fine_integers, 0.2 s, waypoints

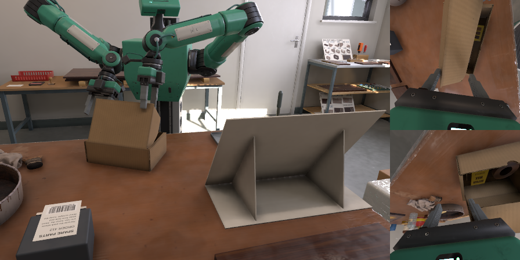R 579 -117 923, 63 -12 -77, 16 99 -2, 67. L 621 91 973, 28 -5 -96, -95 15 -28, 71. Base. Camera 1516 339 1246, -93 -9 -37, -11 99 2
57869,-11718,92262,1928,24445,-947,6709,62076,9126,97317,-19138,22360,-3314,7109,0,0,0

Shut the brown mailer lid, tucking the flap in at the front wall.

62617,-12100,91976,2197,27209,-687,7446,62079,9111,97335,-19129,22372,-3326,7076,-1,0,2
